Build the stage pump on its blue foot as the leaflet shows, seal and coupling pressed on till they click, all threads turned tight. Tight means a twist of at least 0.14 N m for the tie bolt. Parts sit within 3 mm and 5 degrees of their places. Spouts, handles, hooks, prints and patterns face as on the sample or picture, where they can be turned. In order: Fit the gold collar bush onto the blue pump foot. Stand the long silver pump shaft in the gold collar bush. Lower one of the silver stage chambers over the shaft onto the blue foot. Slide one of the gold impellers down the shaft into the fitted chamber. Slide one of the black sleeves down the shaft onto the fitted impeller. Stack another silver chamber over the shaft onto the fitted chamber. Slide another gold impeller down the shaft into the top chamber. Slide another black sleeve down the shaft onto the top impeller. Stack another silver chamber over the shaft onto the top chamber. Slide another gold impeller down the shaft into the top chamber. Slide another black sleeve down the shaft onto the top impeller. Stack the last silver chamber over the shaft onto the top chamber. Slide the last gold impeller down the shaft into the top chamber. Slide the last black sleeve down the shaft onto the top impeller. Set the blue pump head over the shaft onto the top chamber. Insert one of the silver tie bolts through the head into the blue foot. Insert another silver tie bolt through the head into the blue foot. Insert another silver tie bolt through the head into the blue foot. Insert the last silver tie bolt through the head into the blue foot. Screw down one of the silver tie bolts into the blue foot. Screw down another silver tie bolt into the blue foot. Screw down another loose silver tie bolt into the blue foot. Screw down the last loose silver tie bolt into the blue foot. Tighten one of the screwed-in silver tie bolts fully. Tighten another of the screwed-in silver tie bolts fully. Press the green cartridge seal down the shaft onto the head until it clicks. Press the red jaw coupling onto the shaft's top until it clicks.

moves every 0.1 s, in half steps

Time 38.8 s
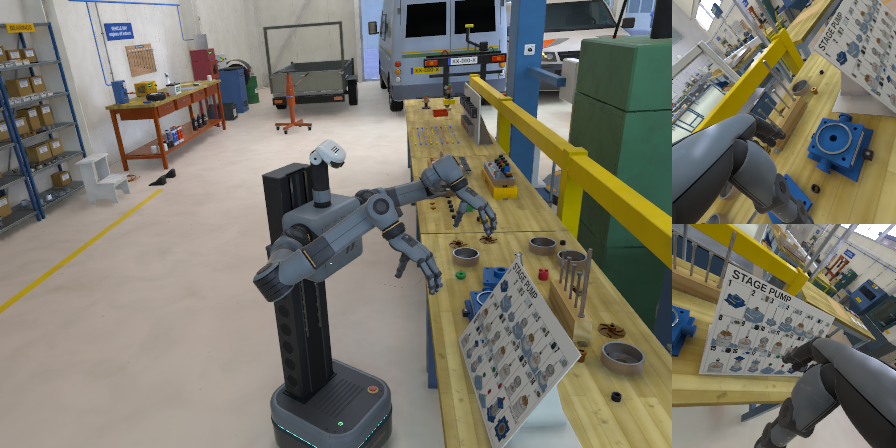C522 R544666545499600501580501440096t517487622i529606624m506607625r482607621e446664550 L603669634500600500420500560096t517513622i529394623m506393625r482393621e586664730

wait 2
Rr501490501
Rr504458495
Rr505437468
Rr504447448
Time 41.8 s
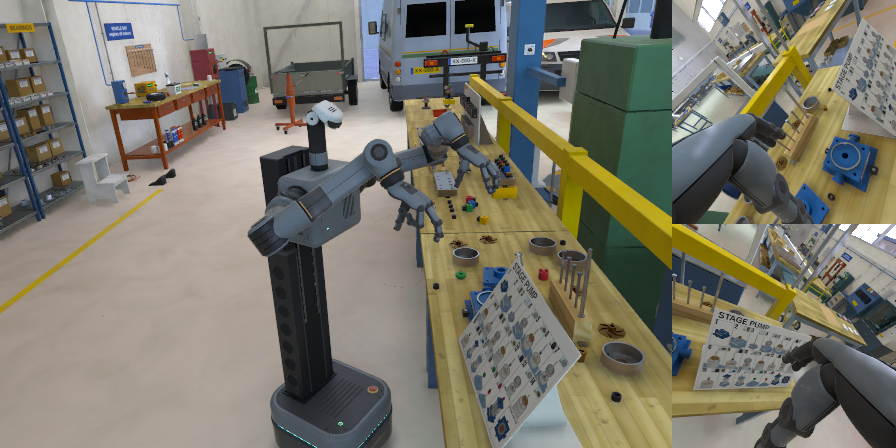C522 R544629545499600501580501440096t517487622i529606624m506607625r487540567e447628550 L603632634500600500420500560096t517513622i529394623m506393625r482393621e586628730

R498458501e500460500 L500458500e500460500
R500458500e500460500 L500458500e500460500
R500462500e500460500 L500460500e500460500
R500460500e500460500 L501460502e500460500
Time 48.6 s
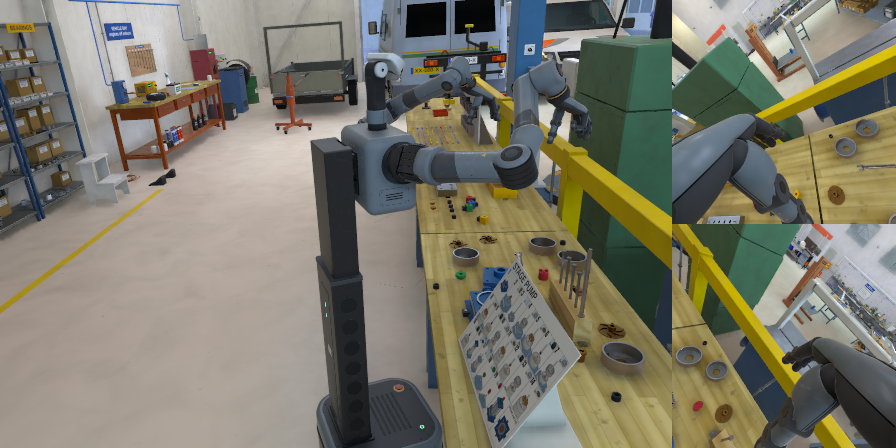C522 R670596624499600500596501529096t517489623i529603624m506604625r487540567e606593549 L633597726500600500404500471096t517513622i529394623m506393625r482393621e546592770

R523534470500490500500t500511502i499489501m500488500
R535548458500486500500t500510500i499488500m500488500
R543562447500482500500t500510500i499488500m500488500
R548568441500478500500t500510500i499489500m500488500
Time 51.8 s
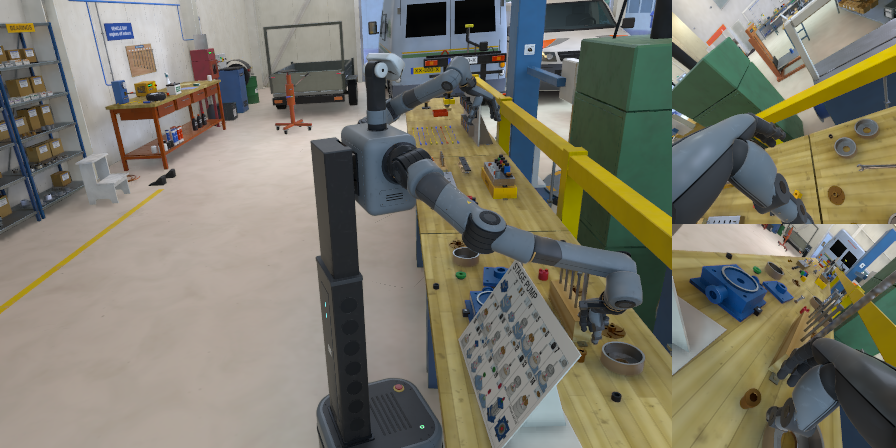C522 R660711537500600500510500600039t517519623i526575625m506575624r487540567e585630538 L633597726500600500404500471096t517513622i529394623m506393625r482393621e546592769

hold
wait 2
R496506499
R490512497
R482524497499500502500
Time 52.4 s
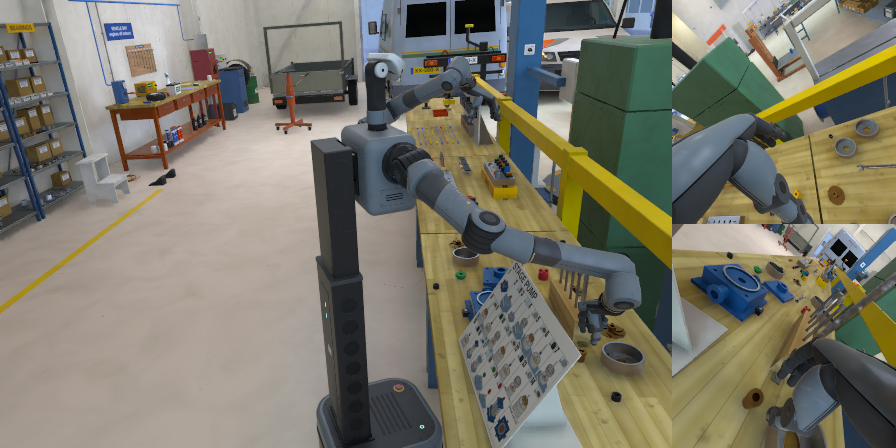C522 R659712536500600500510500600039t517519623i526575625m506575624r487540567e584630537 L633597726500600500404500471096t517513622i529394623m506393625r482393621e546592769

R477532497
R478538499
R486534499
R493532500
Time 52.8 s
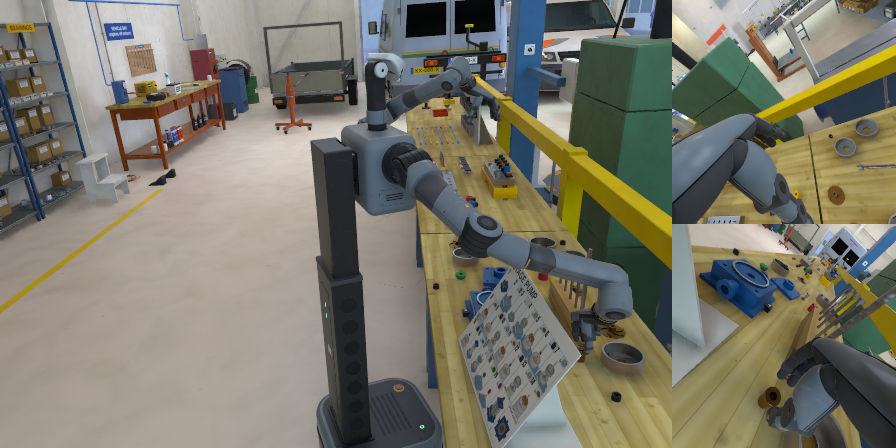C522 R655719536500600500510500600039t517519623i526575625m506575624r487540567e583633538 L633597725500600500404500471096t517513622i529394623m506393625r482393621e546592769

R498526499t500502500i500497500m500498500
R500520500t500504500i500495500m500495500
R500512500
Rt500504500i500495500m500495500
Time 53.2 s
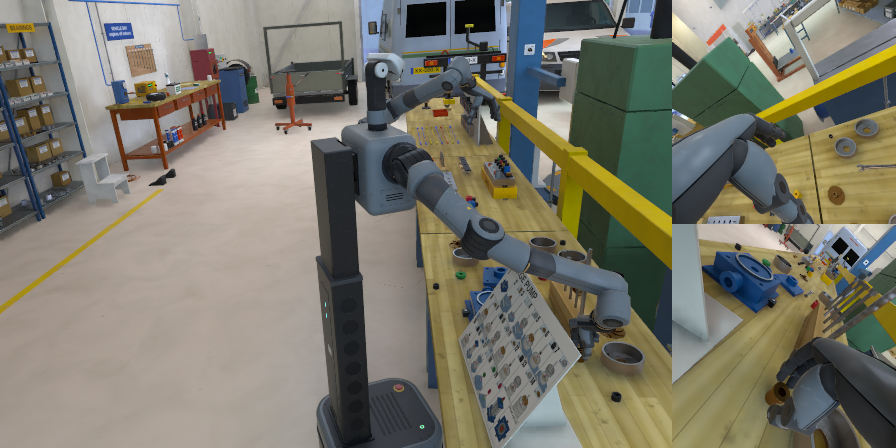C522 R655724536499600500510500600032t517522623i526570625m506571624r487540567e585636541 L633597726500600500404500471096t517513622i529394623m506393625r482393621e546592769

Rt500503500i500495500m500495500
Rt500503500i500495500m500495500
Rt500503500i500495500m500495500
Rt500503500i500495500m500495500
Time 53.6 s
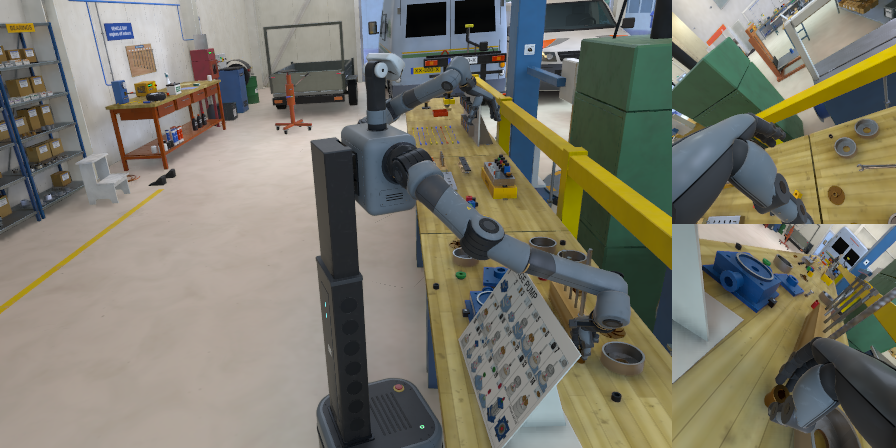C522 R655724536500600500510500600023t517525623i525565625m506565625r487540567e585636541 L633597726500600500404500471096t517513622i529394623m506393625r482393621e546592769

Rt500499500i500495500m500495500
Rt501512497i500494498m500495498r500500499
Rt502528490i499488495m500489494r500500497
R500498500t505542481i499482492m500483491
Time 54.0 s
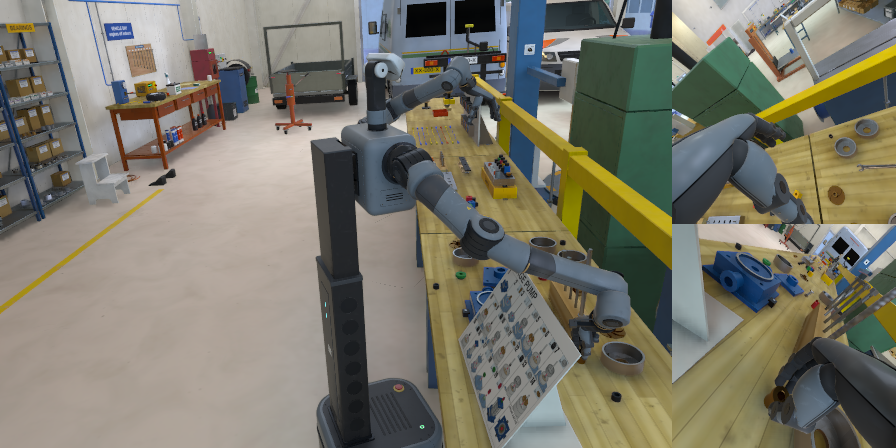C522 R655724536500600500510501600019t517526623i525562624m506563624r487540566e585636541 L633597726500600500404500471096t517513622i529394623m506393625r482393621e546592769

R500490500t505539482m500483491r500500497
R500482500t505538483i498480493m500481491r500500497
R499474502i499482493m500484493r500500497
R499462502t505535483i499484494m500486494r500500497
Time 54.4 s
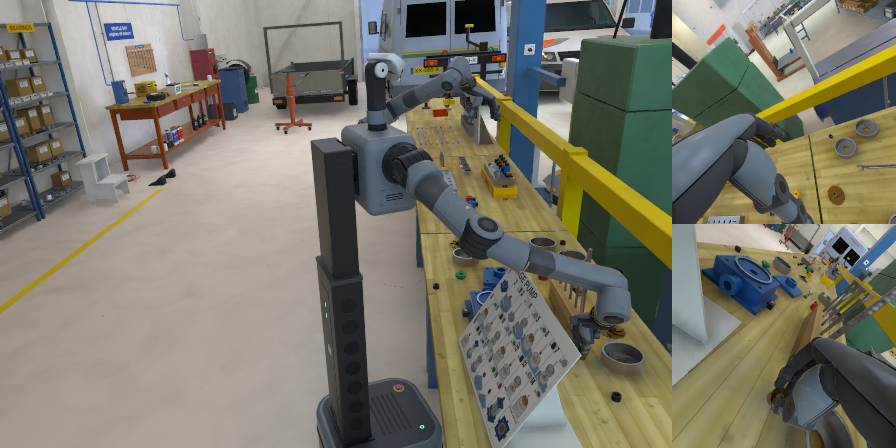C522 R655721536499600499510501600009t516532622i524557623m506558622r487540562e583634538 L633597726500600500404500471096t517513622i529394623m506393625r482393621e546592769

R499458502e486472479
R499466502t506536482i499486494r500500497e492476484
R500478500
hold
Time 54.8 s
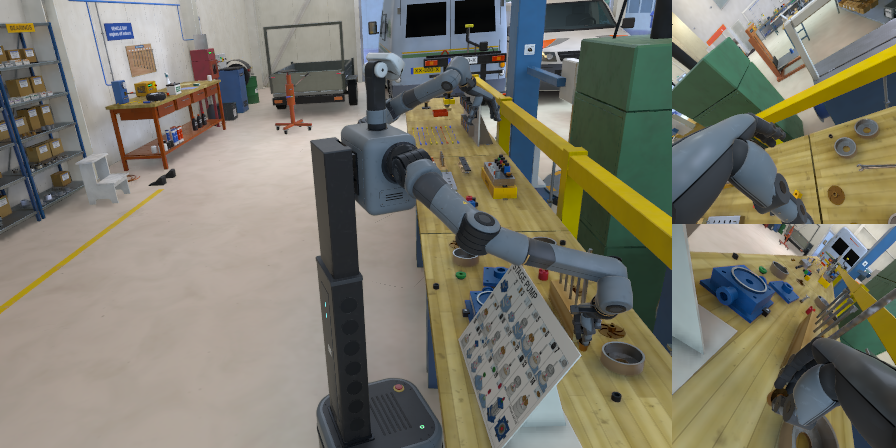C522 R655714536500600499510501600009t516532622i524557623m506558622r487540559e580629535 L633597726500600500404500471096t517513622i529394623m506393625r482393621e546592770

Rr500501499
hold
hold
R499488502t507536481m500487494r500501499
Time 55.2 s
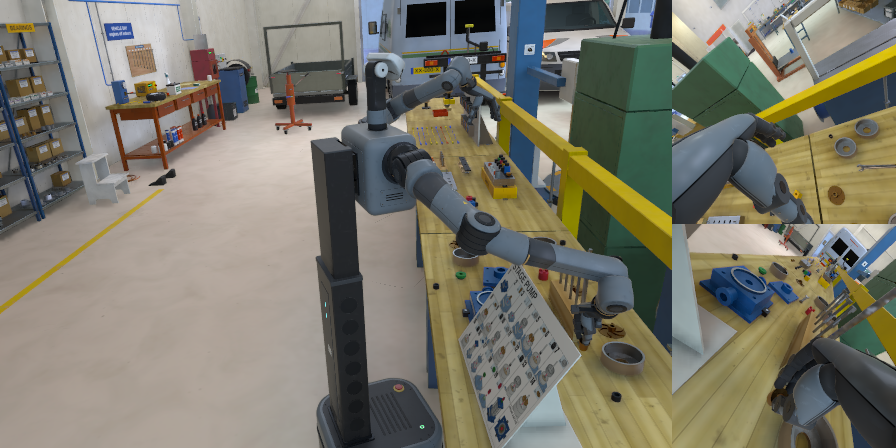C522 R655714536499600500510501600009t516532622i524557623m506558622r487541558e580629535 L633597725500600500404500471096t517513622i529394623m506393625r482393621e546592770

R499472502
R500448500
R500428500r500501499
R500408500
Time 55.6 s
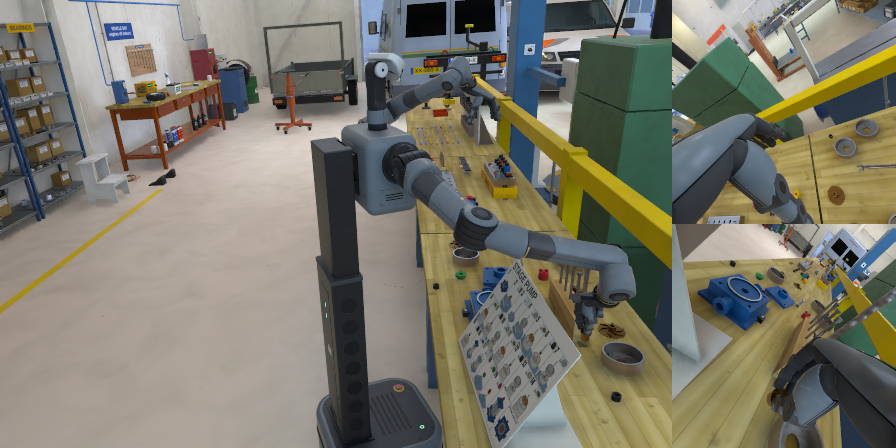C522 R655703536500600499510501599009t516532622i524558623m506558622r487542557e577624531 L633597725500600500404500471096t517513622i529394623m506393625r482393621e546592770

R499398502e481432475
R499392502502500501500
R499392502
R499392502
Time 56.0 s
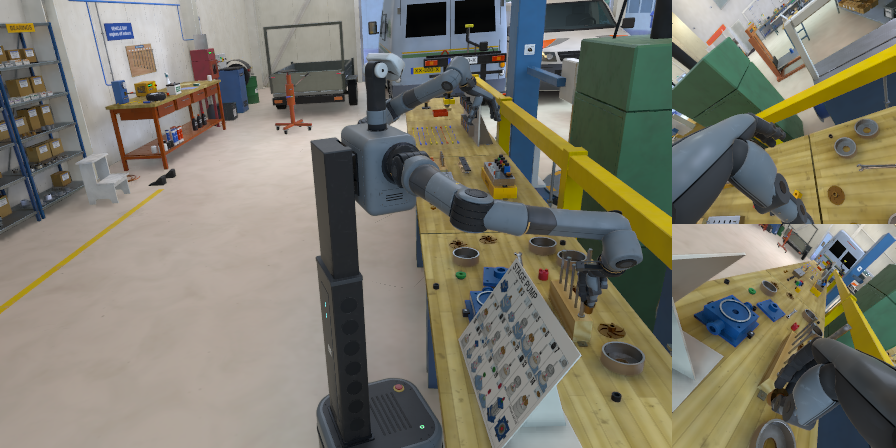C522 R655681536500600500510500599009t516532622i524558623m506558622r486542556e574610527 L633597726500600500404500471096t517513622i529394623m506393625r482393621e546592769

R500392500
R500392500e493434500
R499392502e495430504
R499392502e492448504
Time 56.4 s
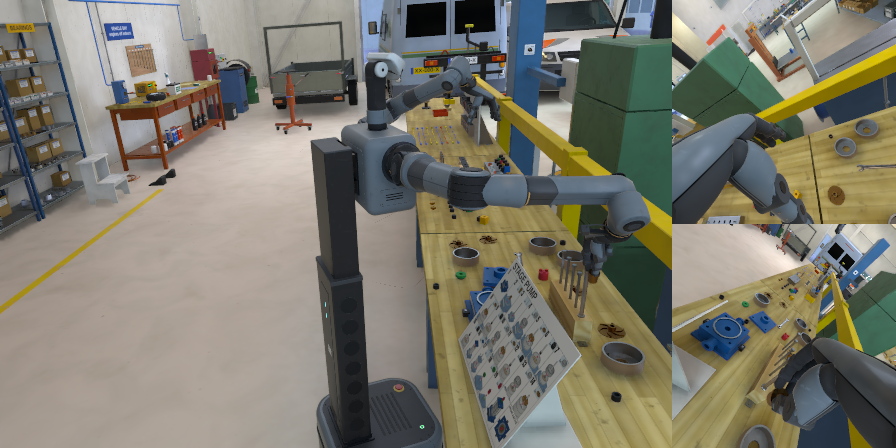C522 R655658536500600500510500599009t516532622i524558623m506558622r486542556e572595526 L633597725500600500404500471096t517513622i529394623m506393625r482393621e546592770

R499396502e495466504
R500404500
R500418500
R499442502
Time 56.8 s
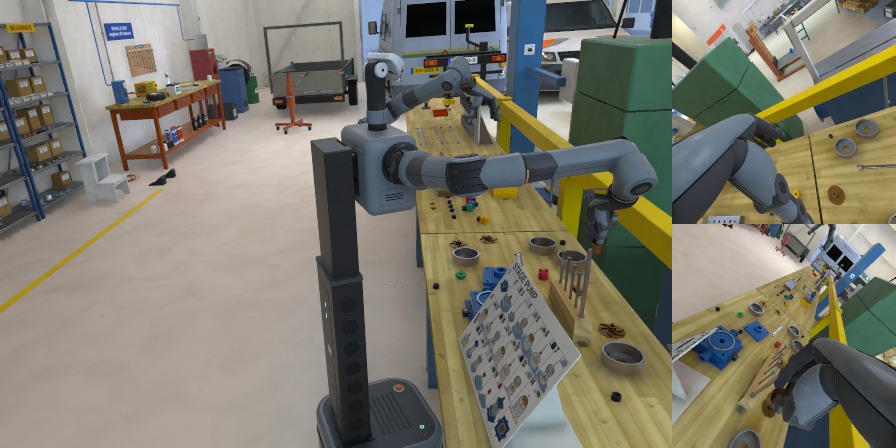C522 R656637537500600500510500599009t516532622i524558623m506558622r486542556e571589527 L633597726500600500404500471096t517513622i529394623m506393625r482393621e546592770

R497464500
R498484499
hold
Rt507536481m500488495
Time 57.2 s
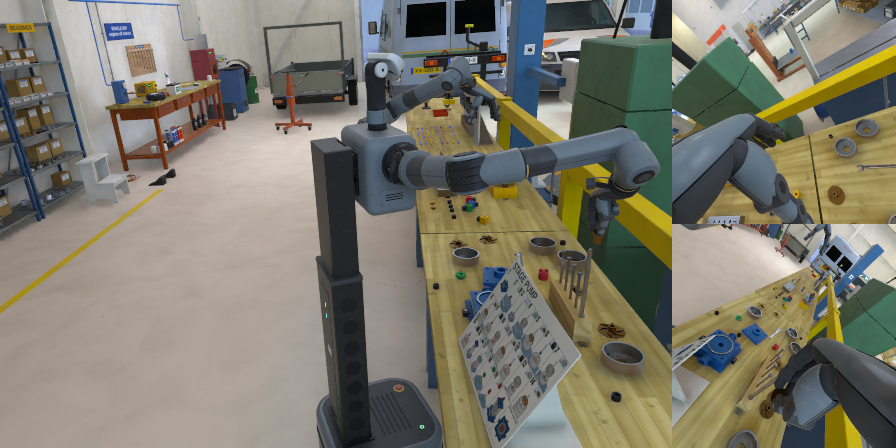C522 R655632536499600500510500599009t516532622i524558623m506558622r486542556e571588527 L633597726500600500404500471096t517513622i529394623m506393625r482393621e546592770

hold
B499500499
B494500490
R499498502 B485500473
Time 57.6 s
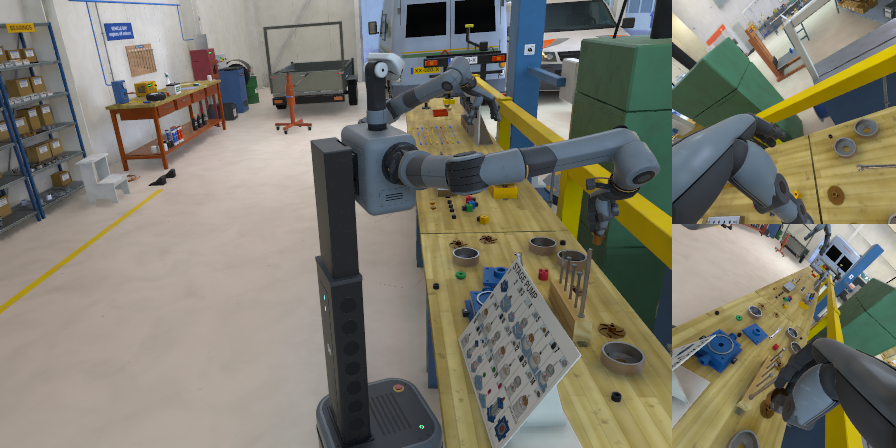C522 R654633536499600500511500599009t517533622i525558623m506559623r486542556e570588527 L633598725500600500404500472096t517513622i529394623m506393625r482393621e546592769

R495498496501502498500 L495498496 B475501453
R487498491 L490494490 B468502440
R484498487 L487492487 B466502438
B469502445
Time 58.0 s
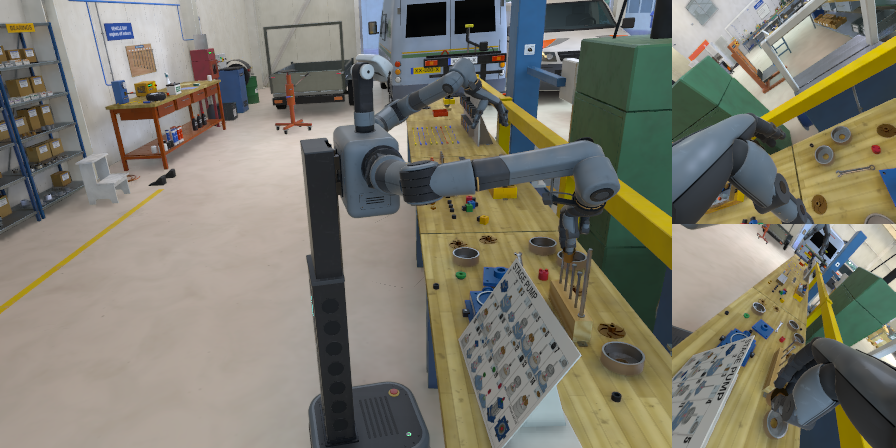C522 R622633511500600500527500596009t517533622i525558623m506559623r486542556e538589517 L632597701500600500401500487096t517513622i529394623m506393625r482393621e554592760

B477501460
R512498512 B487501478
R516498514 L515508515
R515500511 L512506512
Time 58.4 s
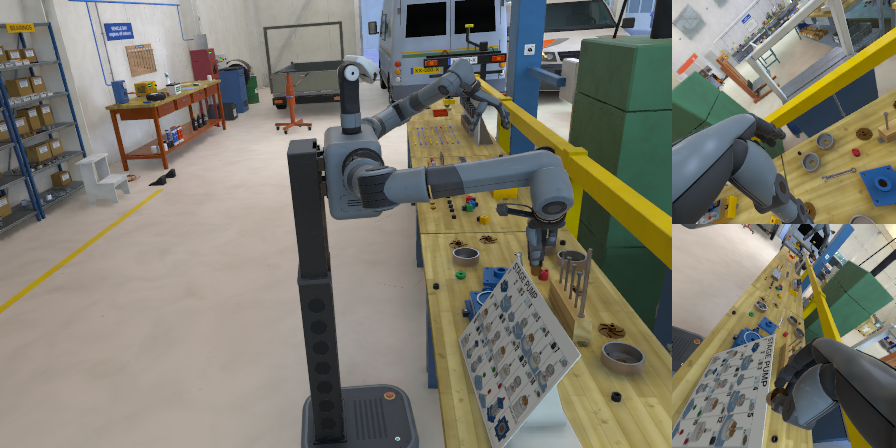C522 R604632502500600501535499594009t517533622i525558623m506559623r486542556e521589514 L629597690501600500400501496096t517513622i529394623m506393625r482393621e556592755

hold
L497498497
hold
hold
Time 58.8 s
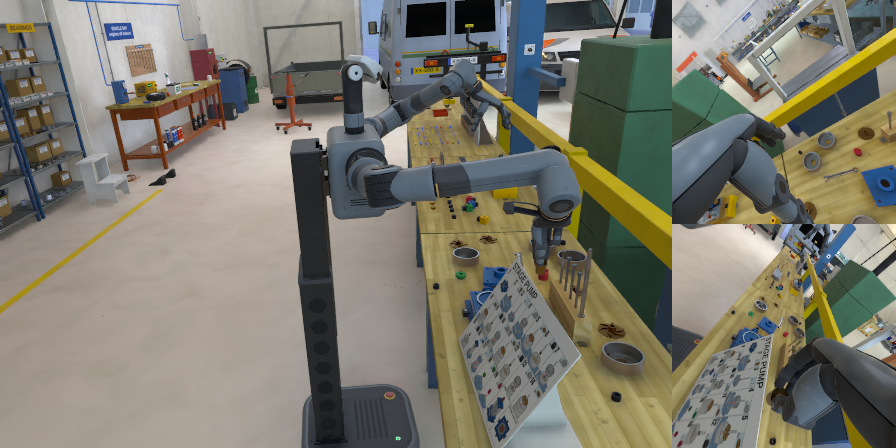C522 R606633503500600500534500594009t517533622i525558623m506559623r486542556e522589514 L630597691500600500400500495096t517513622i529394623m506393625r482393621e556592755

hold
hold
R504500502
hold
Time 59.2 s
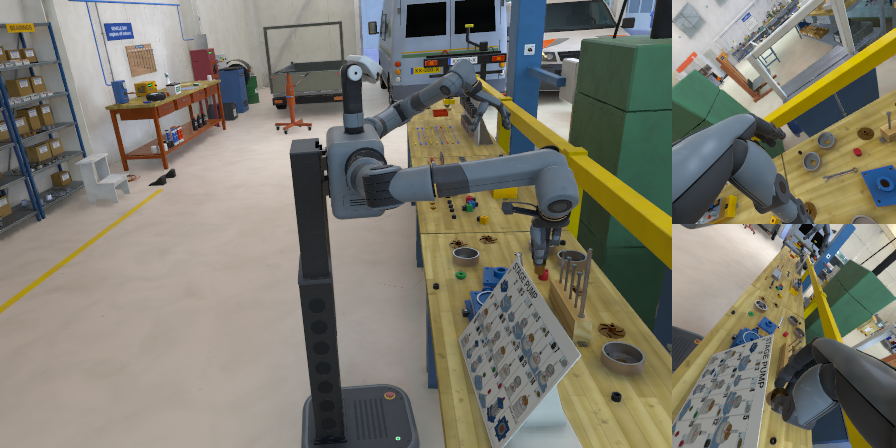C522 R606633503500600500535500594009t517533622i525558623m506559623r486542556e522589514 L630597691500600500400500495096t517513622i529394623m506393625r482393621e556592755

R501502503500502500500 B500500500
R507506510500506500500
R523516523500512500500
R541528536500518500500e504508500
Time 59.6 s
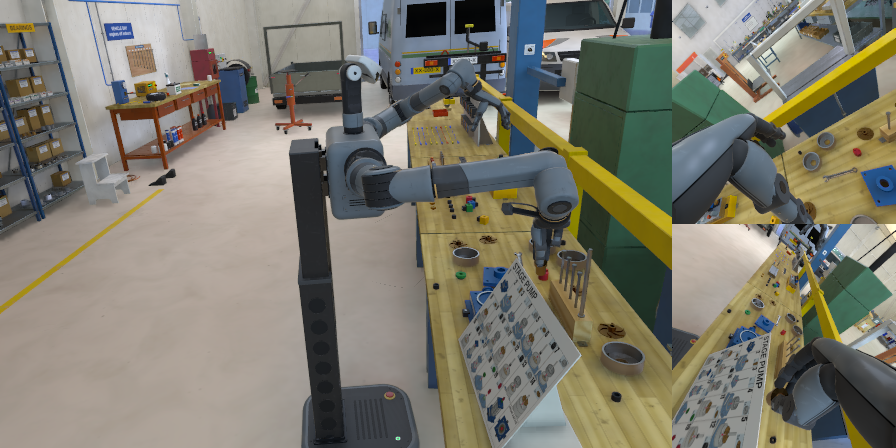C522 R608634505500600500539500592009t517533622i525558623m506559623r486542556e522588514 L630597691500600500400500495096t517513622i529394623m506393625r482393621e556592755

R557536549500524500500e509512500
R566542559501530498500
R569546563501534498500
R570548564501534498500
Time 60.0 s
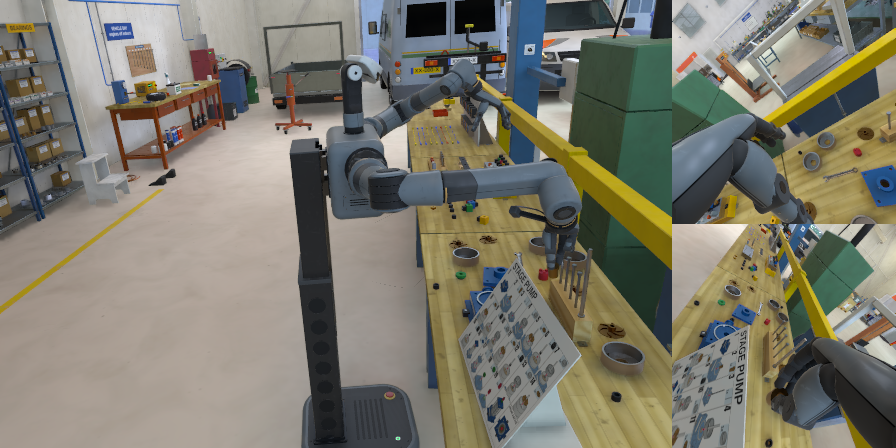C522 R621644516499600500557500582009t517533622i525558623m506559623r486542556e525591514 L630597691500600500400500495096t517513622i529394623m506393625r482393621e556592755

R566542568499534497500
R558536576499534497500
R544526585501534498500
R528514595501534498500
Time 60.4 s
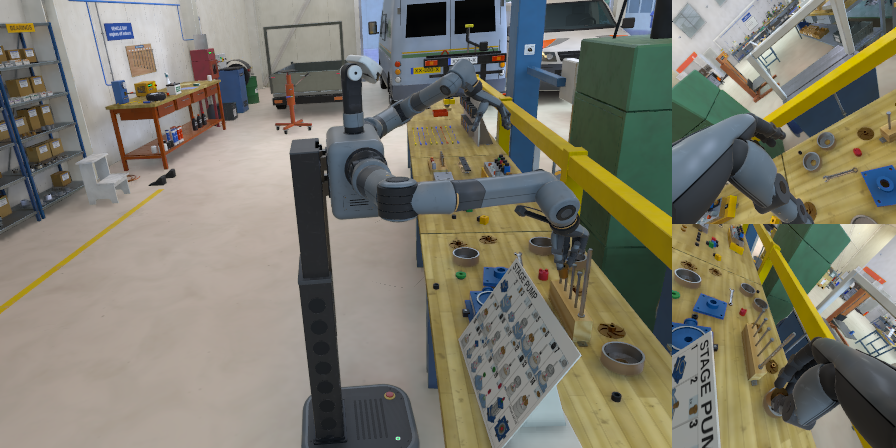C522 R634652532499600500576501565009t517533622i525558623m506559623r486542556e529596513 L630597691500600500400500495096t517513622i529394623m506393625r482393621e556592755

R516506603501534498500t507537480
R507500608501532498500
R504502606501532498500
R499510602501534498500
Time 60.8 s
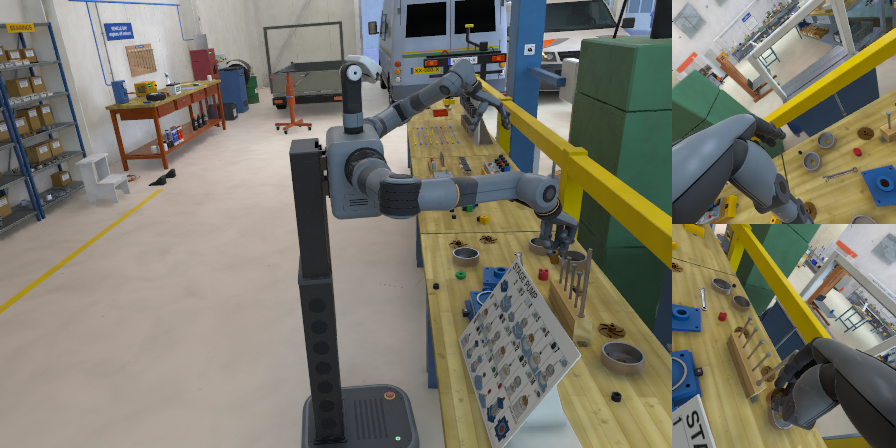C522 R636653554499600500589501545009t517533622i525558624m506559623r486542556e531595514 L630597691500600500400500495096t517513622i529394623m506393625r482393621e556592755

R490526592501534498500
R481542579501534498500
R470558568500534500500
R462572557500534500500
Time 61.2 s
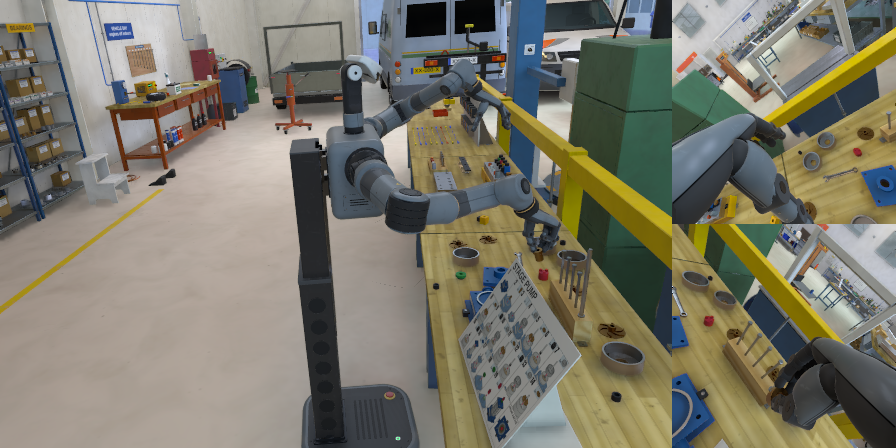C522 R632662572499600500598501521009t517533622i525558624m506559623r486542556e534606514 L630597691500600500400500495096t517513622i529394623m506393625r482393621e556592755

R458578551501534498500
R458582551501532498500
R458582551500532500500
R458582551500534500500
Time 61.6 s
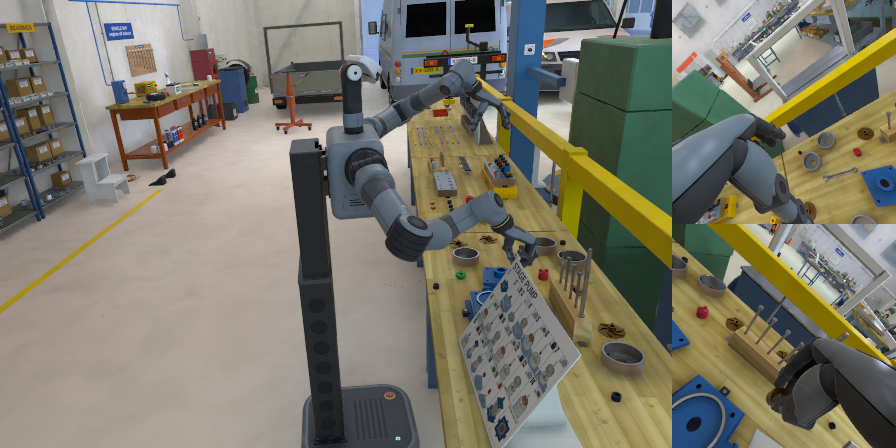C522 R623679583499600500600501497009t517533622i525558624m506559623r486542556e535624518 L630597691500600500400500495096t517513622i529394623m506393625r482393621e556592755

R460580552501534498500
R458582551500532500500
R459578548500528500500e502574545
R468570538500524500500e501558542
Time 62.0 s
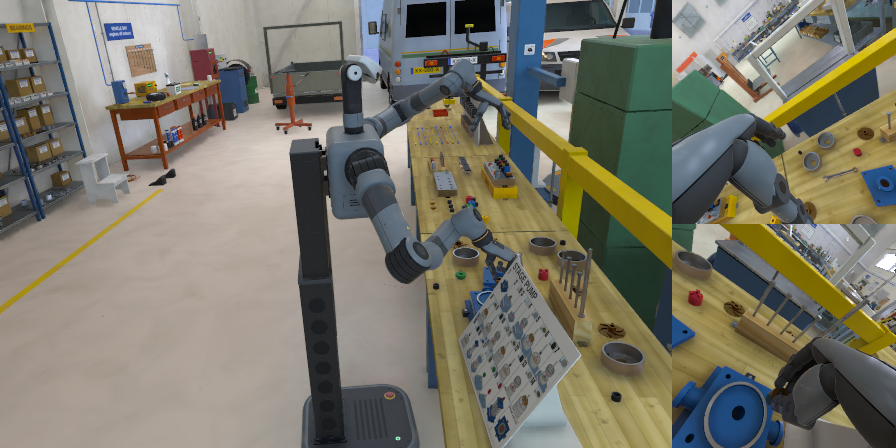C522 R614697594500600500596500473009t517533622i525558624m506559623r486542556e536643527 L630597691500600500400500495096t517513622i529394623m506393625r482393621e556592755

R479556528500518500500e498544534
R487540514500510500500e497526521
R493522506
hold
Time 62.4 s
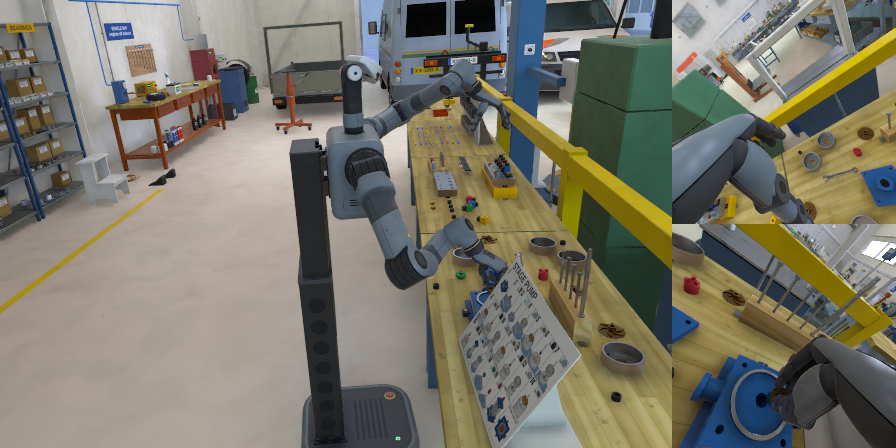C522 R611706598500600500594500465009t517533622i525558624m506559623r486542556e535650532 L630597691500600500400500495096t517513622i529394623m506393625r482393621e556592755

hold
hold
hold
R503504499505500504500
R504508500513500510500
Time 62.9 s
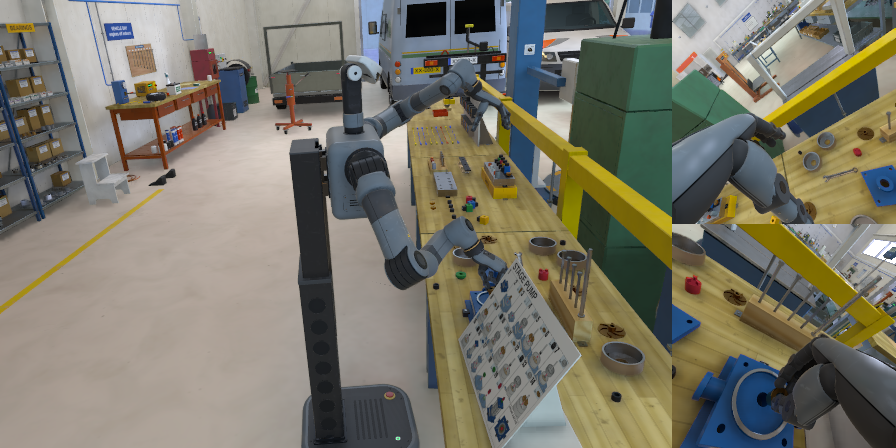C522 R611706598499600501594502465009t517533622i525558624m506559623r486542556e535650532 L630597691500600500400500495096t517513622i529394623m506393625r482393621e556592755

R506510501521500516500
R507512499525500518500
R507514499522500514500
R504512500516500509500
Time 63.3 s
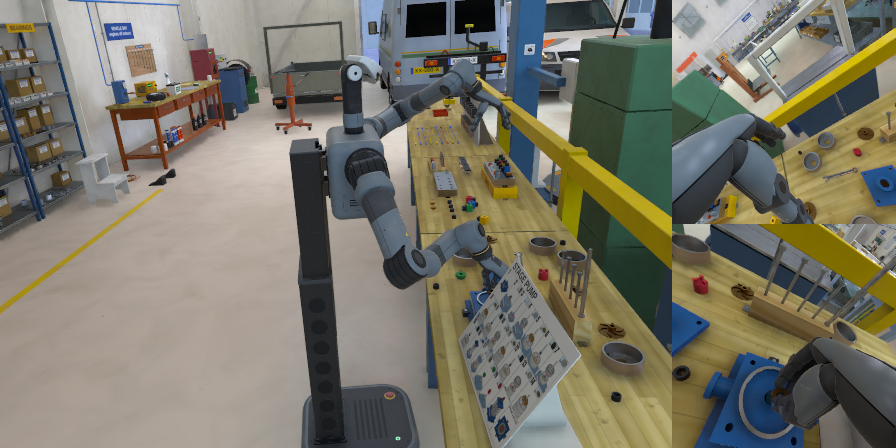C522 R612709598487598517592518466009t517533622i525558624m506559623r486542556e534648530 L630597691500600500400500495096t517513622i529394623m506393625r482393621e556592755

R503510499
R503506497502500501500
R502506495
R503506493496500498500
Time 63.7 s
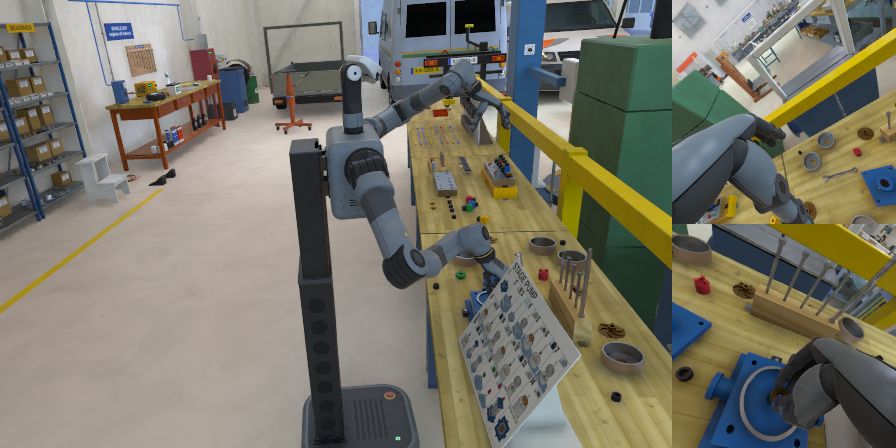C522 R612711598485597521592521467009t517533622i525558624m506559623r486542556e534648530 L630597691500600500400500495096t517513622i529394623m506393625r482393621e556592755

R500504500488500493500
R496506505480502487500m500489496
R492506509475500482500
R492508509474500484500
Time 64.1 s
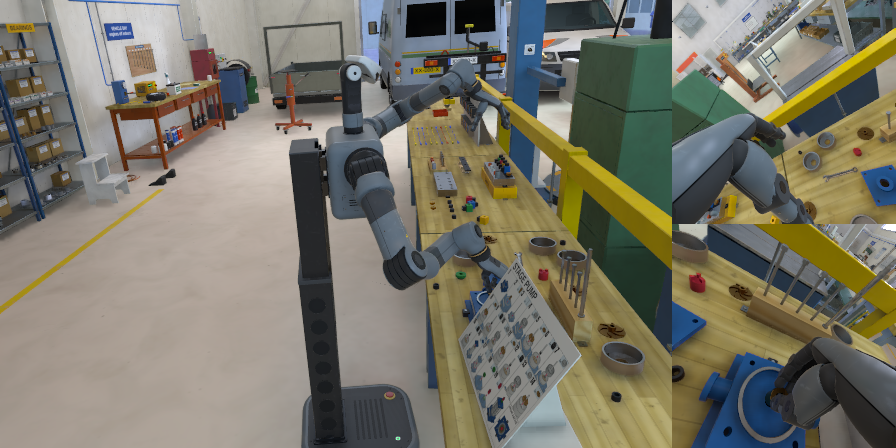C522 R612711598494599509593509465009t518533622i525559624m506559624r486542556e535651533 L629597692500600500400500495096t517513622i529394623m506393625r482393621e556592755

R493514510482500490500
R495518507t505536480m500488494
R497520503498500499500
R497524501
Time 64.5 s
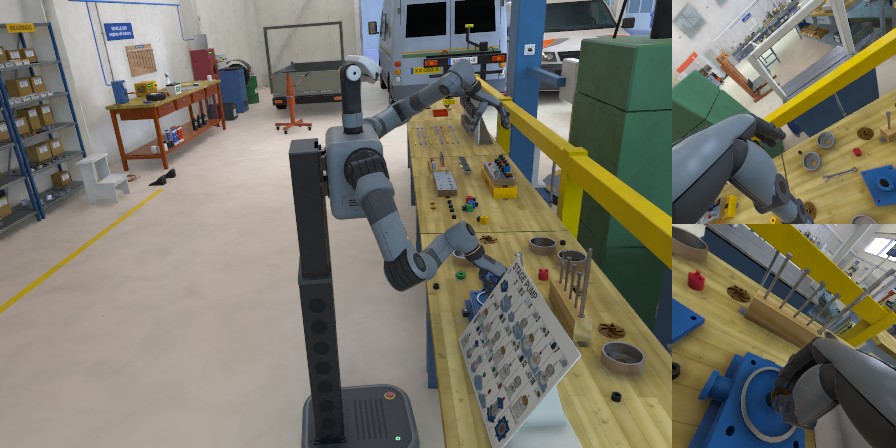C522 R612711600499600501594501465009t516533622i525559624m506559623r486542556e535653535 L629597691501600500400501495096t517513622i529394623m506393625r482393621e556592755

Rt505533483i499483493m500484492
hold
hold
R498522499e502500501
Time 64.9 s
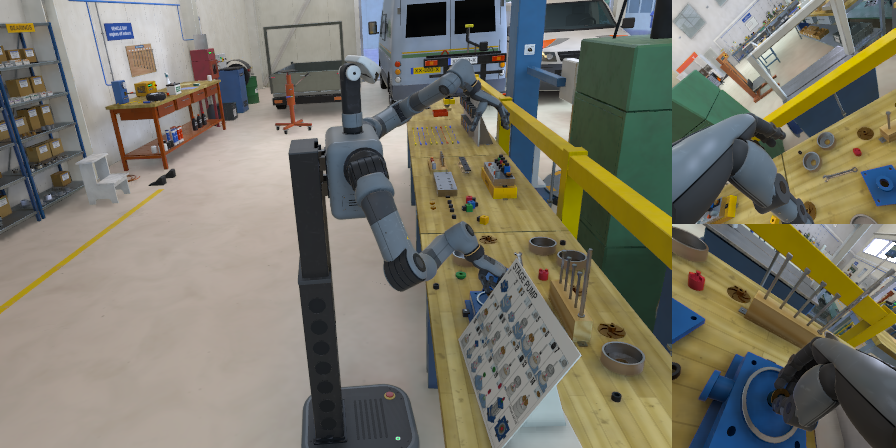C522 R612711600499600501594501465009t515532622i524556623m506558622r486542556e535653535 L629597691501600500400501495096t517513622i529394623m506393625r482393621e556592755

R498524499e502500501
R498526499
R498526499499500502500
hold
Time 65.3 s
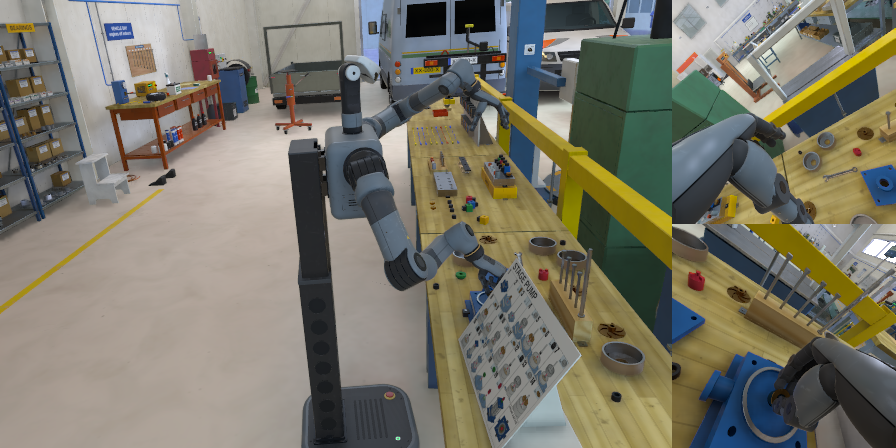C522 R612711600500600501593500464009t514531622i524556623m506558621r486542556e536653535 L629597691501600500400501495096t517513622i529394623m506393625r482393621e556592755

hold
R499520497
R499512497
R500502496503500503500
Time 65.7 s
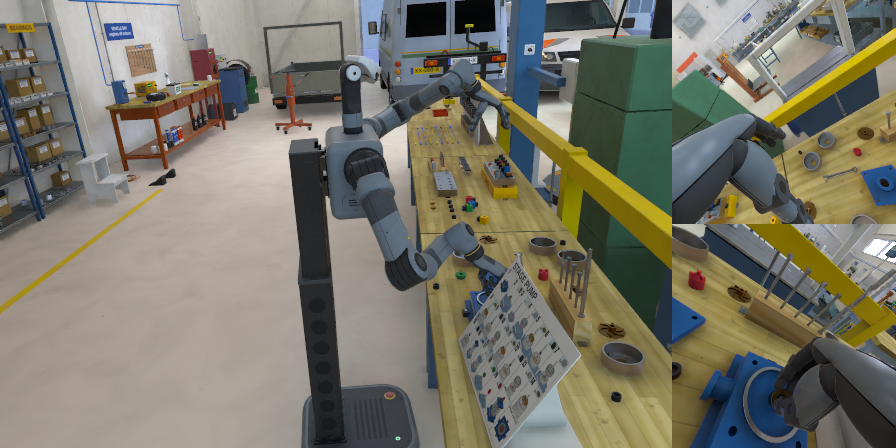C522 R612711600499600501594501465009t514531622i524555623m506558622r486542556e536653535 L629597692500600500400500495096t517513622i529394623m506393625r482393621e556592755

R502494495508500506500
R505492493517500512500
R508492492524500515500
R508494492524500515500
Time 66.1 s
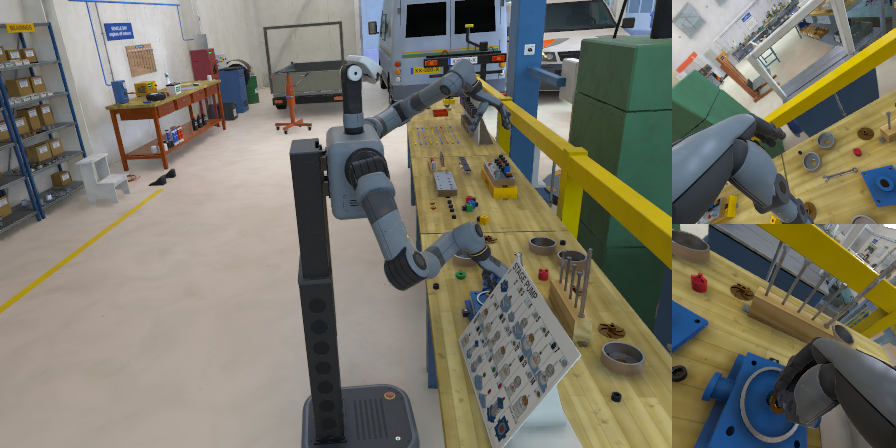C522 R612711599490599514593514466000t515543618i524552621m506555622r486542556e535650532 L630597691500600500400500495096t517513622i529394623m506393625r482393621e556592755

R509498495519500512500t506525488i499486494m500483492
R508502497512500507500
R506506496i499485493
R505508493500500500500t506527486i499486493
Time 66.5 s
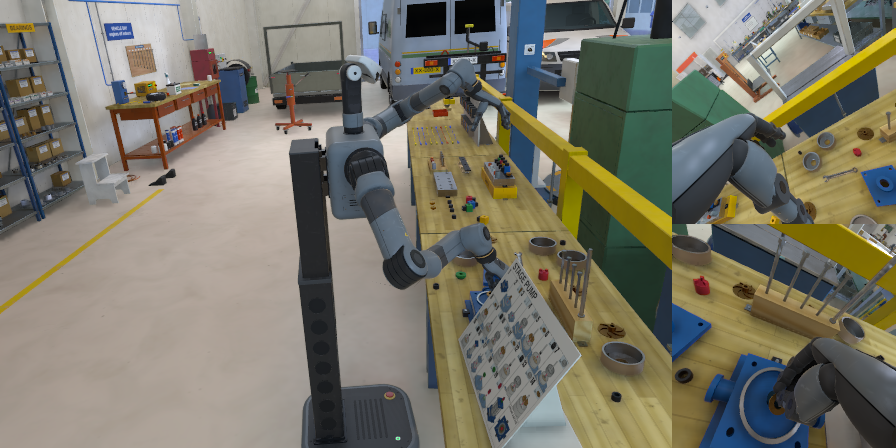C522 R613710598485597521592521467000t515542620i524550622m506553623r486542556e534649531 L629597691500600500400500495096t517513622i529394623m506393625r482393621e556592755

R506508492496500498500
R504510495488500493500
R502510501480500487500
R496512505476502485500t506529485i499484493m500482490e508516517
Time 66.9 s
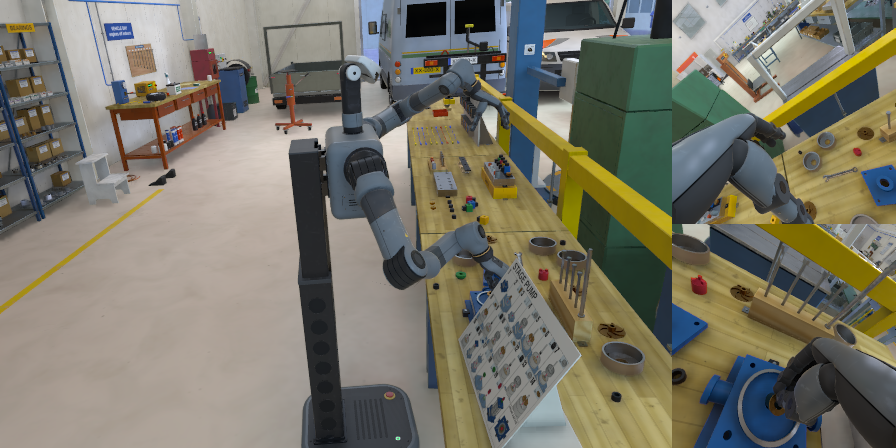C522 R613710598492599512593512466000t515542620i524550622m506553623r486542556e535650532 L629597692501600500400501495096t517513622i529394623m506393625r482393621e556592755

R495514507474502484500
R494520508481500489500m500481488
R493526506489500495500
R493530501t508532482i499485492m500481489
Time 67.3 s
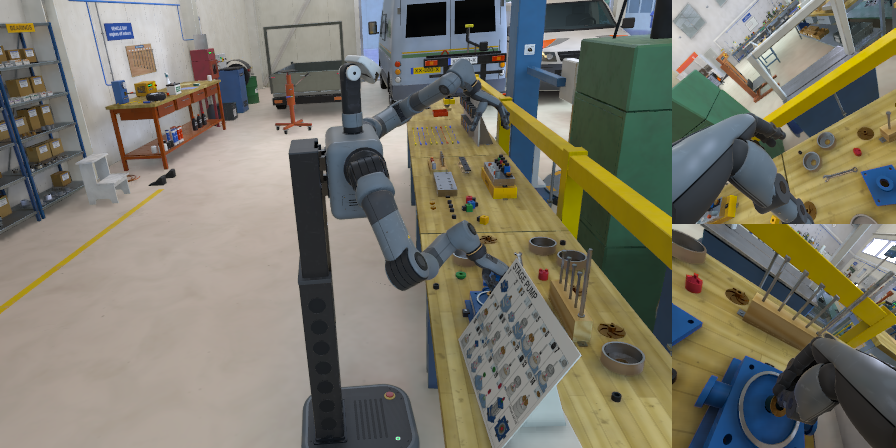C522 R613710600500600501593500464000t513542620i524548622m506553624r486542556e536652535 L629597692501600500400501495096t517513622i529394623m506393625r482393621e556592755

R494532499
R496532498
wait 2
R496534498
R496536498
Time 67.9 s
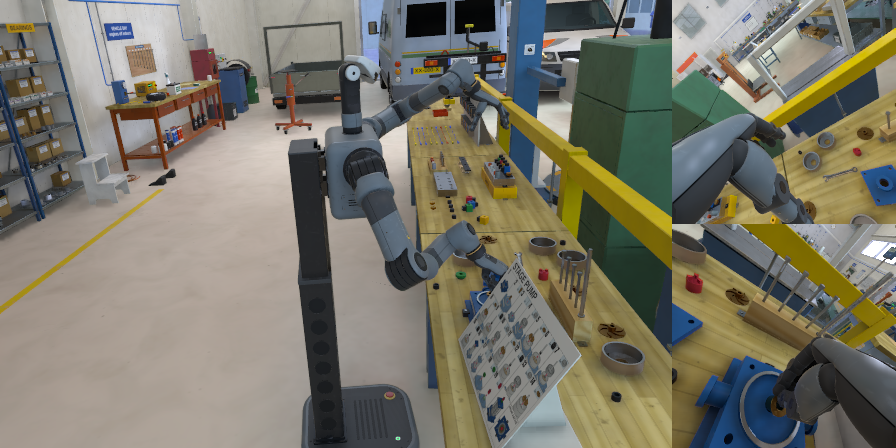C522 R613710600501600501593500464000t513542620i524547622m506553624r486542556e536653535 L629597691501600500400501495096t517513622i529394623m506393625r482393621e556592755

R498538499
hold
hold
hold
R499532497
